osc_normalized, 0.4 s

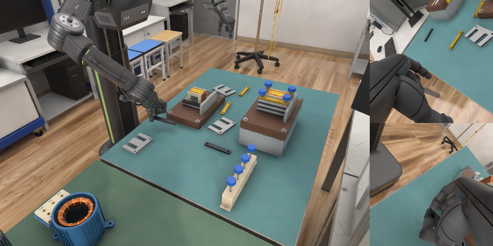R 452 -331 35, 1 -2 -100, -22 98 -2, 5, tips 15 27 91, 16 51 92, 5 38 53, -9 35 48, -18 34 43. L 454 289 182, 0 0 -100, -93 38 0, 47, tips 13 1 104, 13 -80 105, 5 -37 62, -8 -34 55, -18 -32 50. Base. Camera 1008 -978 617, -44 68 -58, 85 52 -3

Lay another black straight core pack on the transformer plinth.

[0.076, 0.504, 0.286, -0.053, -0.042, -0.121, 1.00, 0.000, 0.000, 0.000, 0.000, 0.000, 0.000, 0.000, 0.000, 0.000, 0.000, 0.000, 0.000, 0.000, 0.000, 0.000, 0.000, 0.000, 0.000, 0.000, 0.000, 0.000, -0.15, 0.000, 0.000, 0.000, 0.000, 0.000, 0.000, 0.000, 0.000, 0.000, 0.000, 0.000, 0.000, 0.000, 0.000, 0.000, 0.000, 0.000, 0.000]
